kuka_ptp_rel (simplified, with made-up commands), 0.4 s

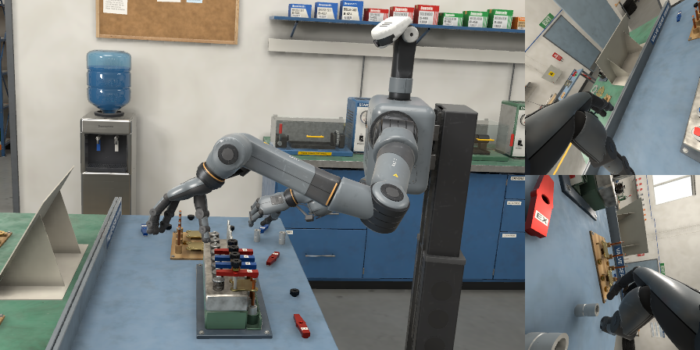R joints -14 41 -41 120 -39 -49 29, 463 -202 71, 49 -46 -74, 81 55 19, 17, tips 17 23 123, 26 70 125, 6 44 75, -13 40 67. L joints 2 66 16 101 67 -72 -14, 541 540 269, 5 16 -99, -96 26 -1, 96, tips 17 13 122, 29 -106 123, 6 -107 125, -18 -107 121. Torso joints 767. Base. Camera 222 1826 719, 11 -97 -23, -99 -13 5

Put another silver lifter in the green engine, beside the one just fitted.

R: PTP_REL {A1 -0.35, A2 -0.50, A3 0.09, A4 -1.67, A5 -1.29, A6 1.38, A7 1.12}
